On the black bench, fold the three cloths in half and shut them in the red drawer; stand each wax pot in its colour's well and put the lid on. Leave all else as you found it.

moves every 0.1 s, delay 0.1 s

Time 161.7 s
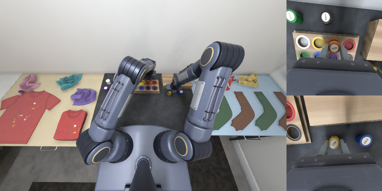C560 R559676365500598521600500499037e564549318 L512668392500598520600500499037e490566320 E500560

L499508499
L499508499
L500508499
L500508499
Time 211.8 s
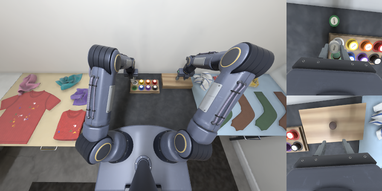C560 R579654384500598521600500499053e577546311 L477663391500598521600500499037e468554321 E500560

L504506499
L501507499
L500507499
L500506499
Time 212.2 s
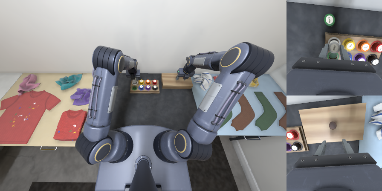C560 R579654384500598521600500499053e577546311 L481665391500598521600500499037e470556322 E500560

L500504499
hold
L499501499
hold
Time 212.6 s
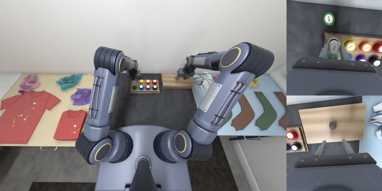C560 R579654384500598521600500499053e577546311 L481667391500598521600500499037e470557322 E500560

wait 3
L499502499
L499505499
L499506499
L499506499
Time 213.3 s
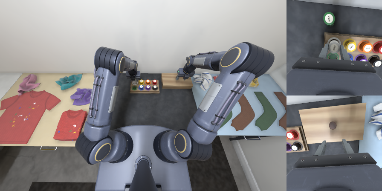C560 R579654384500598521600500499053e577546311 L481669391500598521600500499037e470557323 E500560

L499507499
L499507499
L500507499
L500507499
